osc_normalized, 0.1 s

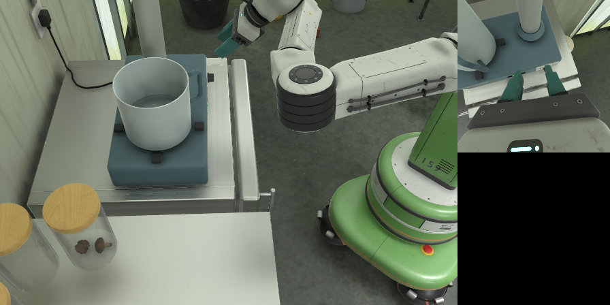R 474 -552 1068, 31 -55 -78, -78 -61 12, 46. Camera 1132 72 1762, -46 -42 -78, -68 73 1

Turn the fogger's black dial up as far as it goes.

[-0.098, -0.023, -0.139, -0.037, 0.054, 0.040, 0.02]
